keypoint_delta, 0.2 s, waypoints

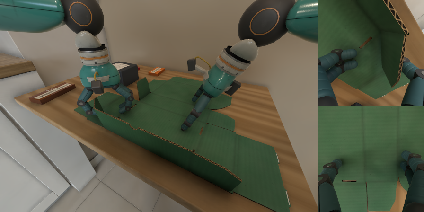R 101 220 290, -31 93 20, 47 -3 88, 119, tips 0 -68 145, 12 67 147, -12 68 147. L -144 225 288, 0 100 -1, -97 0 -25, 49, tips 0 34 130, 12 -32 130, -12 -32 131. Base. Head 12 35. Camera 241, 0 57 82, 100 0 0

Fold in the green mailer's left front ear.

R499510496503504498506498507t500499500i500500500m500500500 L519505503502500511497499489t500500501i500500500m500500500
